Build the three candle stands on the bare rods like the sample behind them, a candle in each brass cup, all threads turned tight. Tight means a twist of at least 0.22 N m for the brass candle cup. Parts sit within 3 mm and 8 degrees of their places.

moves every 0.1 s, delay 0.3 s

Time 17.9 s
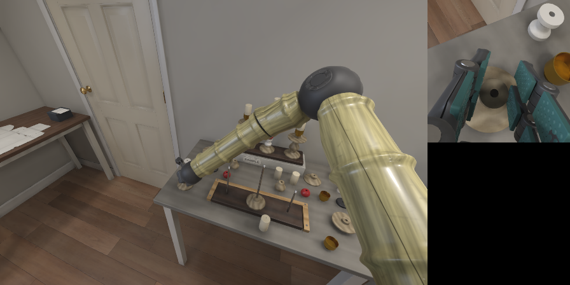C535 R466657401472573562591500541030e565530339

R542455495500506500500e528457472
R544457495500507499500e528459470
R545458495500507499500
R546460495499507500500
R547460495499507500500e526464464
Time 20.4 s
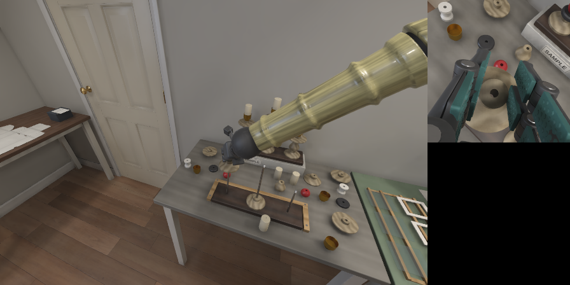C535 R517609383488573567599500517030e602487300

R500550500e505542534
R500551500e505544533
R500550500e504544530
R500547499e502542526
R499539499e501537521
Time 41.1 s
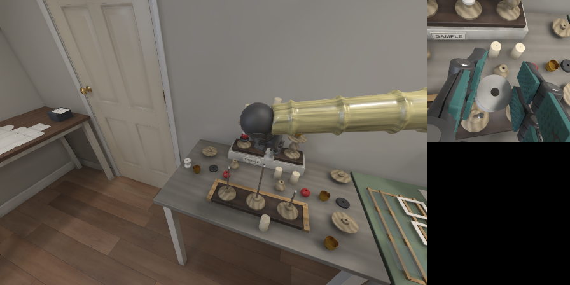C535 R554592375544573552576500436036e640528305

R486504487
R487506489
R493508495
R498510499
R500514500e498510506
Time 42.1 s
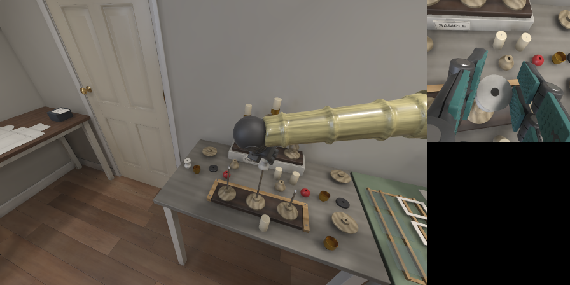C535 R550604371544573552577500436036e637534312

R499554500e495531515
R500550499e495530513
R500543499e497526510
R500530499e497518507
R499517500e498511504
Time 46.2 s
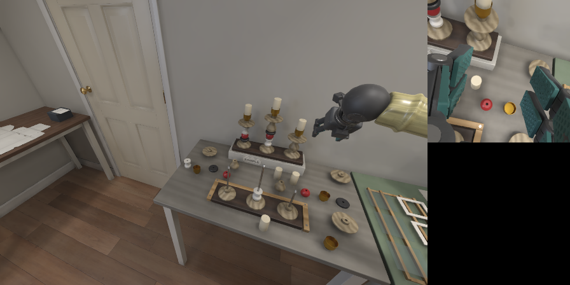C535 R606588382524573564593500464064e677551261

R505564502e503524503
R504564502e501524506
R502563502e500525508
R501560500e500524507
R500554499e500521506
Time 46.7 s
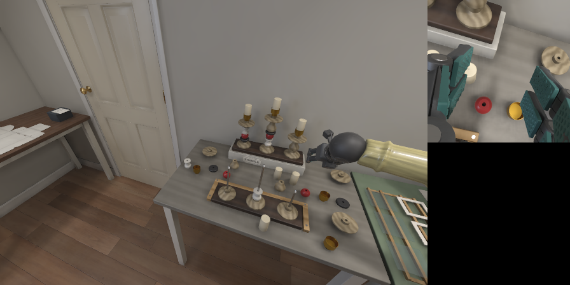C535 R611622385524573564593500464064e678564262

R500540499e498516507
R499525500e499512504
R499512500e499504503
R499504500e499502502
hold
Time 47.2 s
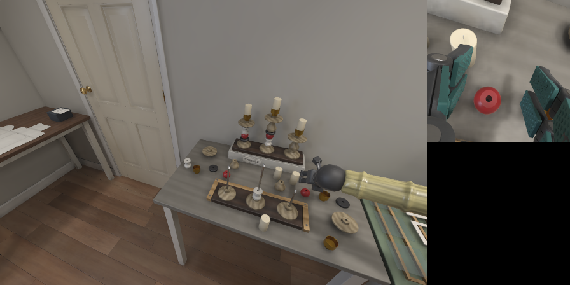C535 R612650385524573564593500464064e678575266

hold
R500510499
R500521499
R500525500
R500521500
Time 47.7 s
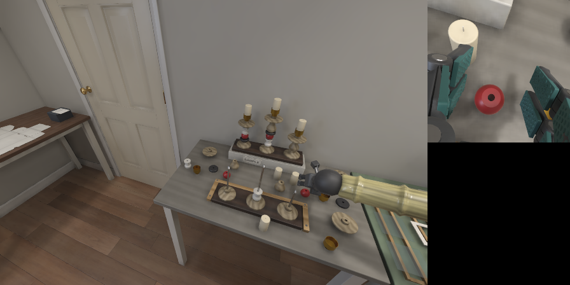C535 R612652385524573564593500464064e678575266

R500516499e500509502
R500509499e499508500
R499504500
hold
hold
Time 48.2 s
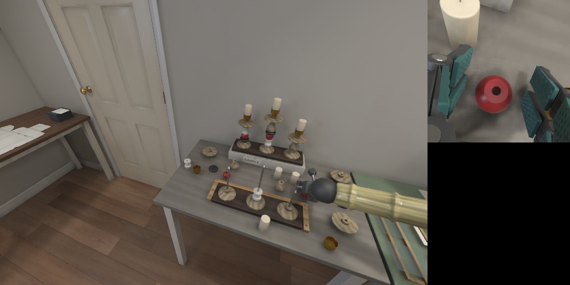C535 R612663385524573564593500465064e677579268

R500499500
hold
hold
R499500500500500500460
R499500500500500500460
R500500500500499500460
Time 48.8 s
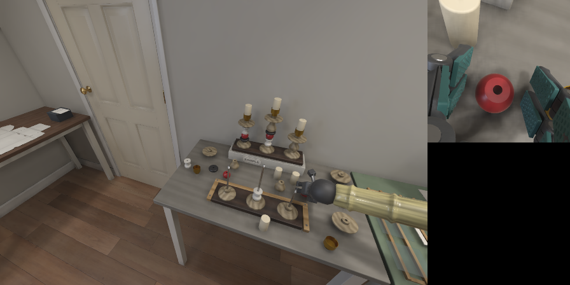C535 R612664385524573564593500464064e677580268

R500499500500500500460
R500499500500500500490
R499500500500500500490
R498492499500500500490
R497478499
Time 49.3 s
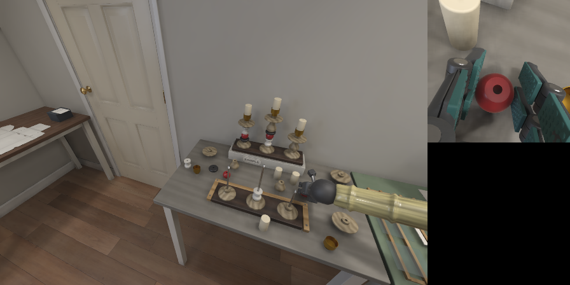C535 R612664385524573564594500465039e677580268

R491463499e500484499
R481450498e498480503
R470446496500501499500e496479509
R463448495500502499500e491479518
R459451495500504500500e486478527
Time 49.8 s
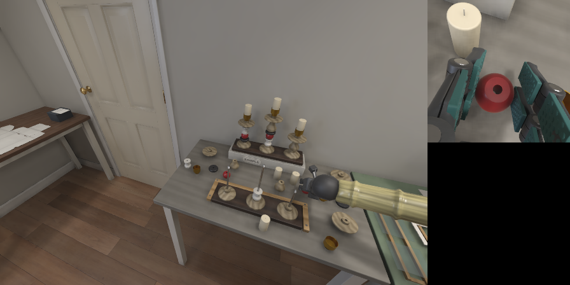C535 R609654384524573564594500465039e677574268

R455454495499505500500e483476533
R452457494499505500500e479475536
R451459494500505500500e474474538
R451459494500505500500e472473538
R449459494500505499500e467472541
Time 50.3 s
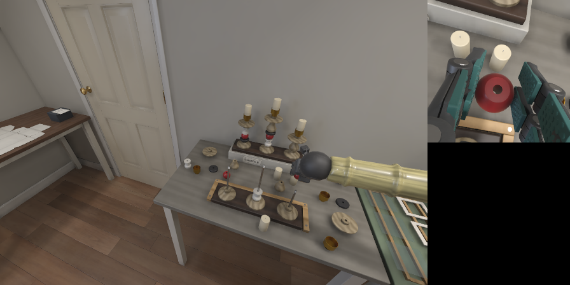C535 R591629382527573563592500460039e672565278

R451463494500504499500e466473538
R454466494500504500500e466475533
R462471495e470479526
R473480496500502500500e479485518
R485489498
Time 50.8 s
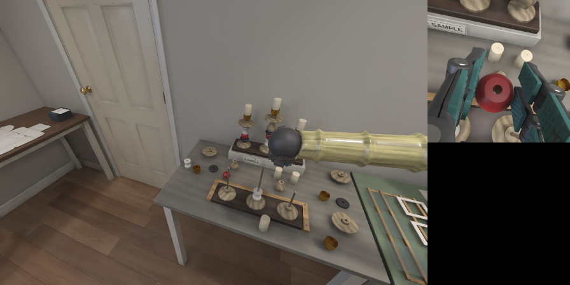C535 R566607378533573560588500453039e657550298

R493496500
hold
hold
hold
R501500500
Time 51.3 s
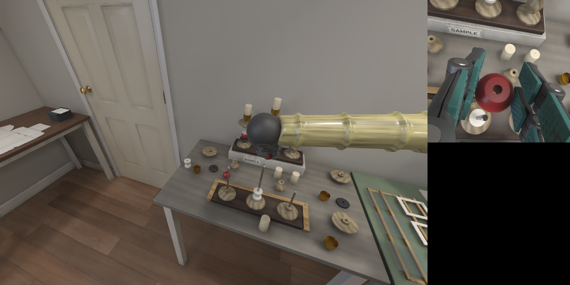C535 R553598376535573559586500450039e646543306

R500500498
R495501491
R491503484e497500503
R492505486e497503504
R495507492
R498508497
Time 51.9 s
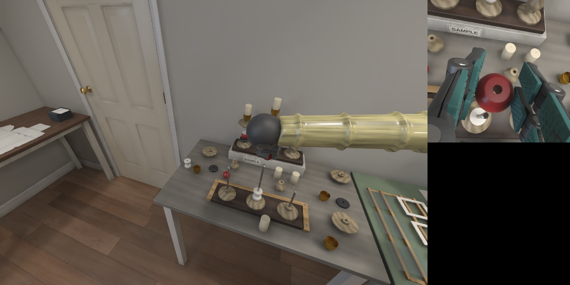C535 R552598375534573559587500450039e646542306

R499510499
R499518499
R499527500e501516506
R500538501e501524508
R500547500e498527510
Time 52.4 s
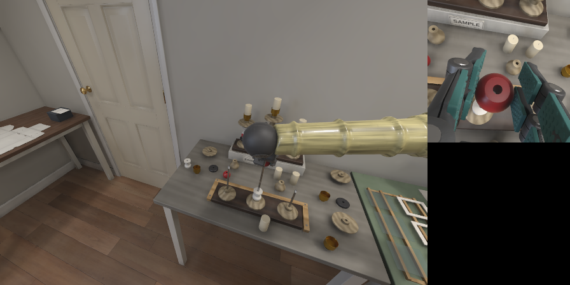C535 R550602371534573559587500450039e645544308

R500551499e498528510
R499549500e498527509
R499541500e499525507
R500531500
R500520499
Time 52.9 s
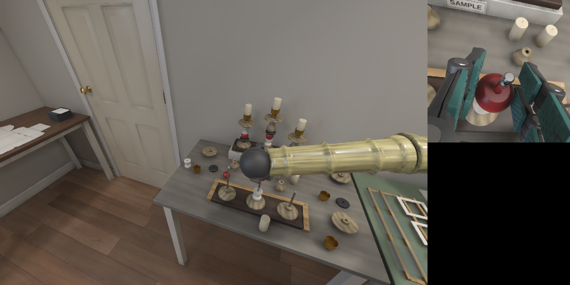C535 R550626371535573559586500450039e644559314

R500512499
R499505500
R499501500499500500521
hold
hold
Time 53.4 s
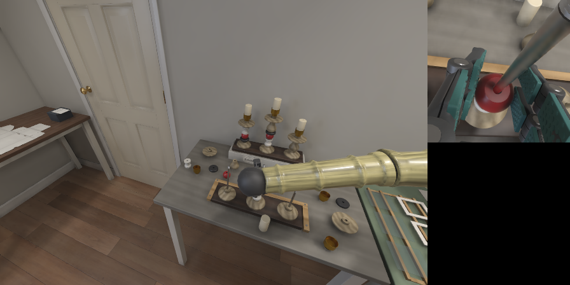C535 R550639371535573559586500450039e643564315

hold
hold
hold
R498486497500501500500e500495499
R496470493500503500500e499486499
R493456490500505500500e494477501
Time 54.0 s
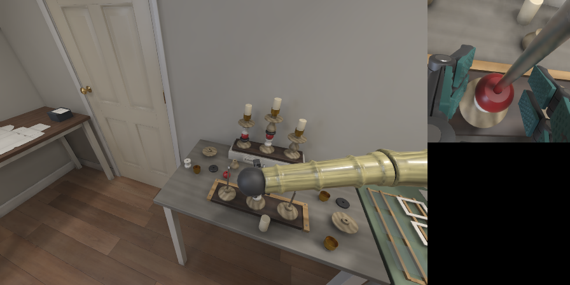C535 R550639371535573559586499450060e643564315

R490446489500507500500e489470503
R488441489500509500500e484468505
R486439491500510500500e481466506
R483442496500511500500e476466509
R479445502500511500504e469464511
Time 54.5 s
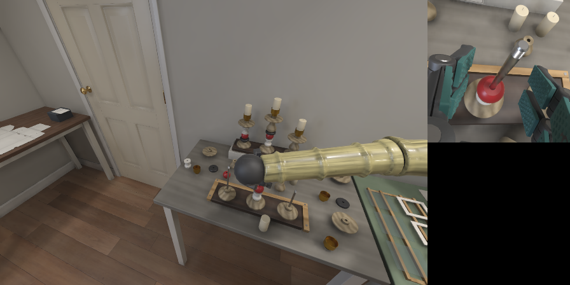C535 R547622367538573556583500444060e641555316

R474460512500510499500e460453510
R471477523500510499504e451442507
R469499534500511500500e440442508
R469516542500511500504e431449510
R473529544500512500500e430465513
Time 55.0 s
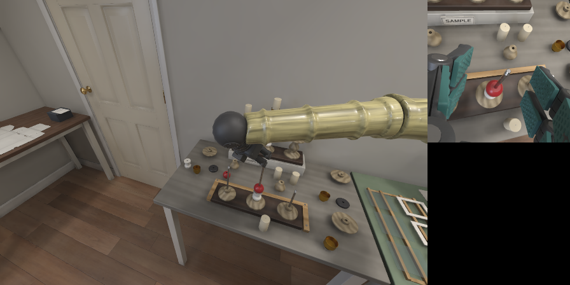C535 R535592368549573548570500428067e621528321

R476536544500512500503e440496521
R478540542500512501500e453523528
R479543542501511501500e459535530
R480545540501511501500e461540529
R480546538501511500500e461542526
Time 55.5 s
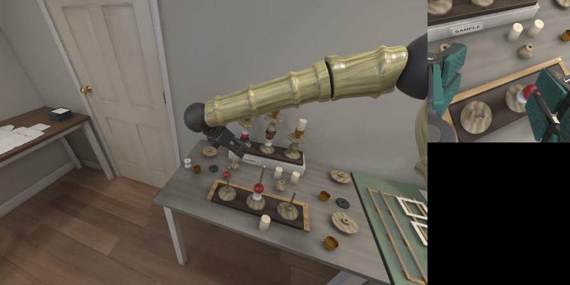C535 R522602388558573536554499416076e593515327

R481547538501510500500e461545523
R482549537500510500500e460549521
R485550536500509501500e464549517
R485550534501508501500e464550514
R487549529501507500500e465549510
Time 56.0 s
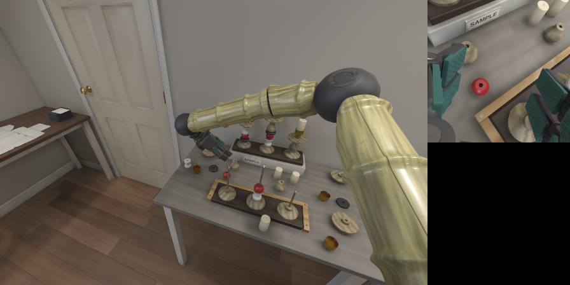C535 R511625409565573523534499406076e570536341

R489546523501505500500e469545507
R493537515501503500500e480534503
R497526507e489522502
R500513502501500500500
hold
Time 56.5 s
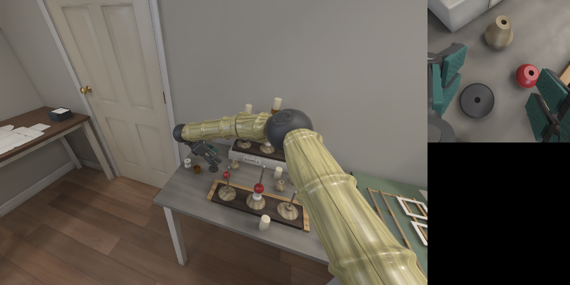C535 R503652427567573511517499401076e547565348

hold
R500501499
hold
R501501499
hold
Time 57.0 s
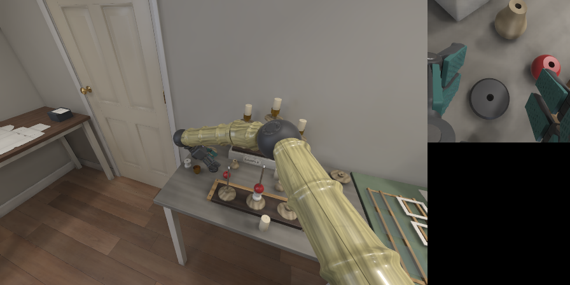C535 R503657428567573511517500401076e546567348

hold
R500500500
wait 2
R500511500
R500520500
R499520500
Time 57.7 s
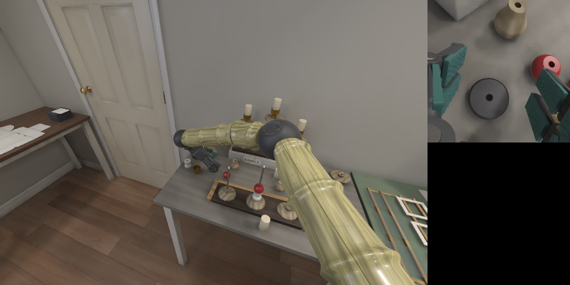C535 R503658428567573511517500401076e547568348

R499512501e499510500
R500506500
hold
hold
hold
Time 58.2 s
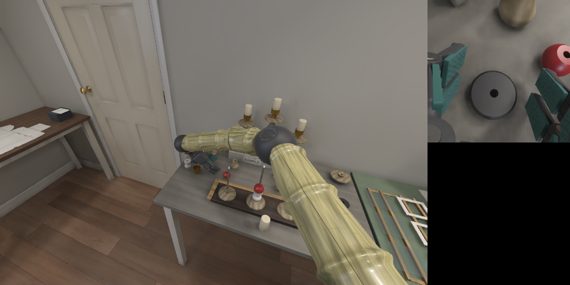C535 R503666428568573511517500401076e545573349

hold
hold
R500499500
R500498500
hold
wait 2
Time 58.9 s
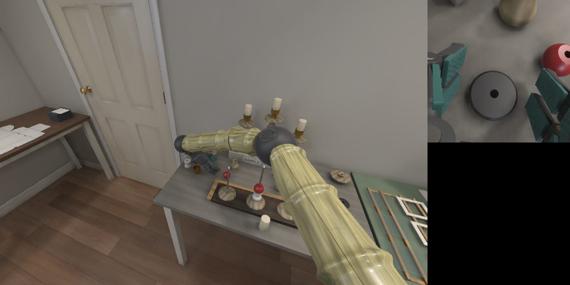C535 R503665428567573511517500401076e545573349

R500500500500500500460
R500500500500500500460
R500500500500500500460
R500500500500500500460
R500500500500500500490
R500500500500500500490
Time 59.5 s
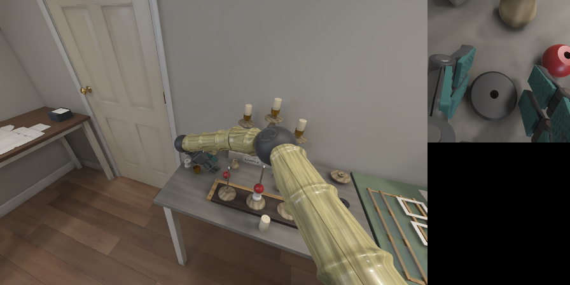C535 R503665428567573511517500401052e545573349

R500493499500500500490
R501480498
R504464494e513474499
R507451487500498500500e524462497
R511446480500493500500e533451494
R515446474499487500500e542444489
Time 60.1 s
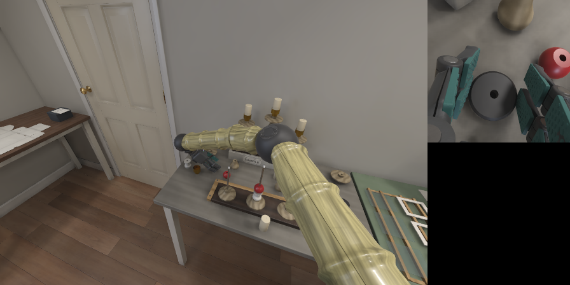C535 R503662428567573512517500401052e546570348

R518450468499481500500e548444485
R520455464499478500500e553446480
R522460460499476500500e555449475
R523464457499476500500e556455472
R523468457499477500500e555461470
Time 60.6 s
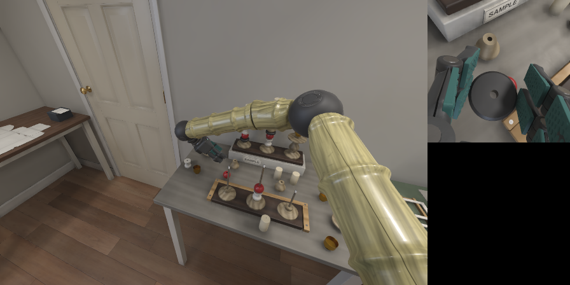C535 R509634417564573525536501407052e565543344

R523472459499481500500e549468470
R519479465499486499500e539477474
R513487475499492499500
R508493486499496500500
hold
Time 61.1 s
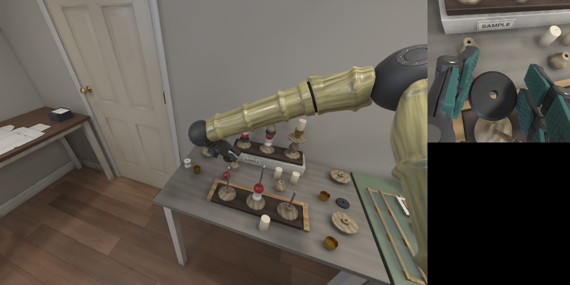C535 R522615393547573550573501431052e598518327

R501500499
hold
hold
hold
R491501493
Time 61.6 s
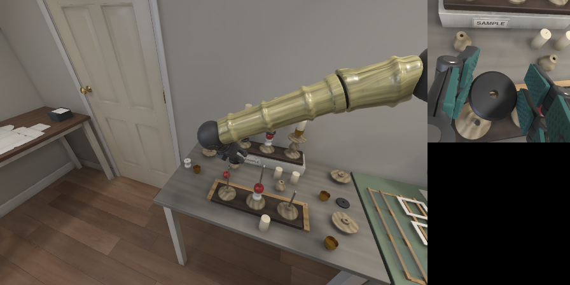C535 R525612387544573552576500436052e602516324

R482502488
R482503488e486501506
R488504492e492502505
R496506496e496504504
R499509499e498505504
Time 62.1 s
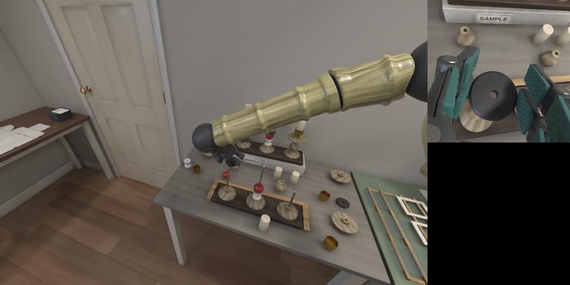C535 R521612384544573552577500436052e598515325

R499514500e498508505
R499520500e496511508
R500532500e495518512
R500544500e492525515
R500549500e491529516
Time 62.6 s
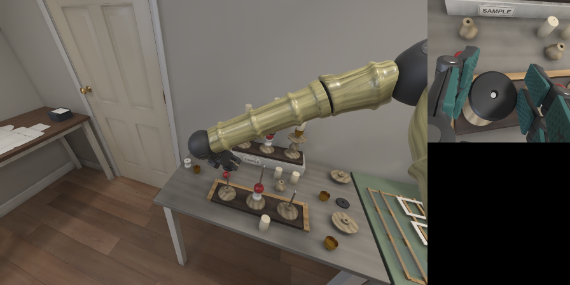C535 R519618383544573552576500435052e596518327

R500548500e491530516
R499541499e493525513
R500534499e494521510
R500522500e497514506
R500511500e498508503
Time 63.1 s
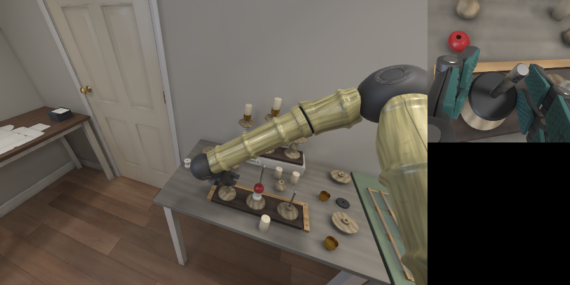C535 R519644383544573552576500435052e590533336

R499504499e498505502
R499501499500500500520
R500500500
hold
hold
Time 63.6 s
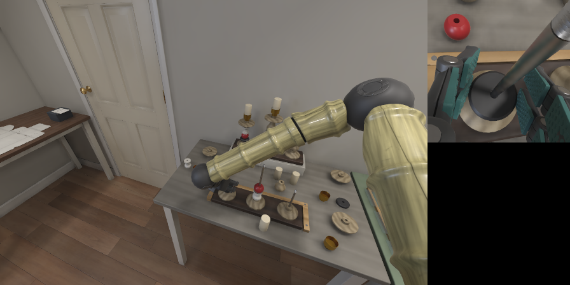C535 R519650383544573552576500435052e589538338

hold
hold
hold
hold
hold
hold
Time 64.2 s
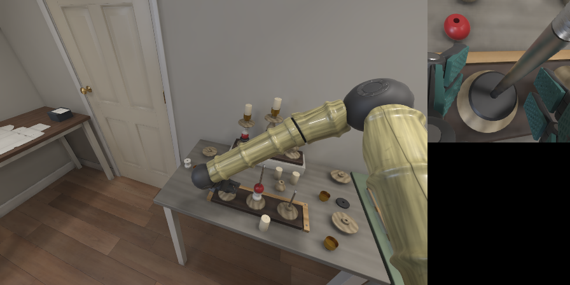C535 R519650383544573552576500435072e589538338

R500485500
R500468500e507478490
R500450501e510470485
R500442502e511466482
R500437506499502500500e510465480
R500438509498504501496e509469481
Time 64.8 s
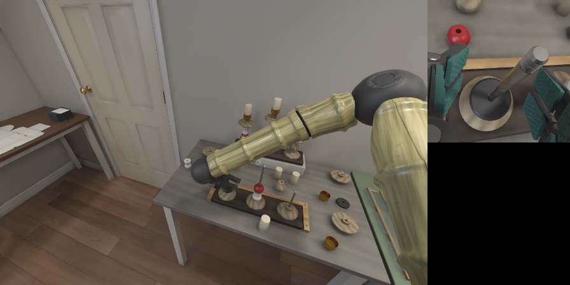C535 R519641383544573552576500436072e591533336

R501448514498506502500e506478486
R502462522499506502496e501488493
R503488531499506501500e496503503
R503513537498506501500e491518513
R502535539498507502500e487530520
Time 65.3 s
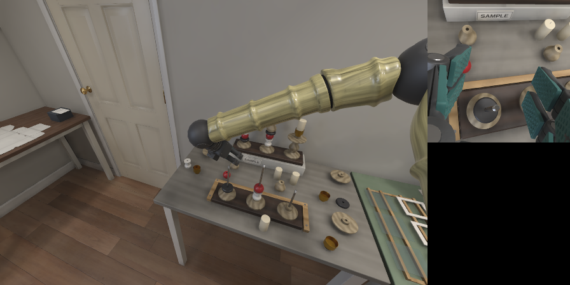C535 R519610388545576547572500431065e596517327

R502548537498508503500e485537523
R502556531498509503500e486542523
R502559526499508503500e486543521
R502559519499507502500e489541517
R500554512499505502500e490538514
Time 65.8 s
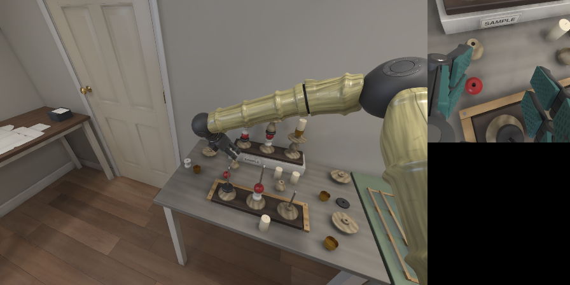C535 R520623407548579537562499422065e591527334

R500541505500503502500e495528509
R500527501e497516505
R500513500e498508503
R499504500500500500500
hold
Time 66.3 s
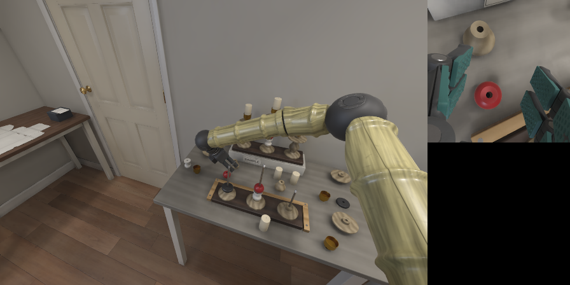C535 R521651414549582530553499415065e585549343

hold
R500511499
R500521500
R500525500e497516504
R500521500e500516503
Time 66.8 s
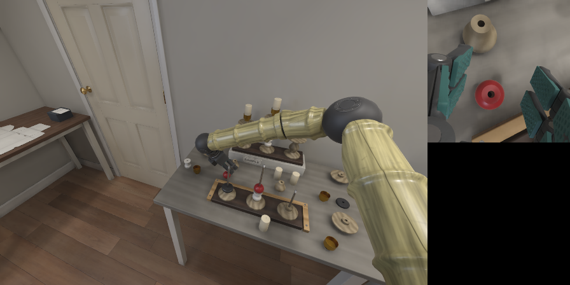C535 R521654415549582530553500415065e584550343

R500515499
R500509499
hold
R500501500
hold
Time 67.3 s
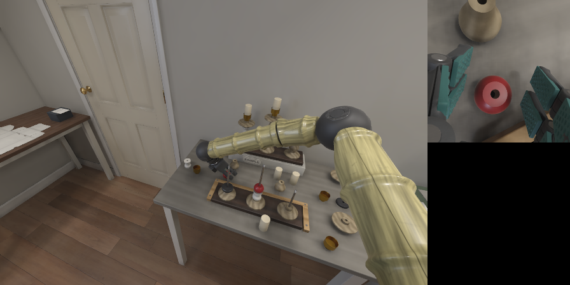C535 R521664414549582530553499415065e583556345

hold
R499499500500500500460
R499499500500501500460
R500500500500501500460
R500500500500500500460
R500498500500499500490
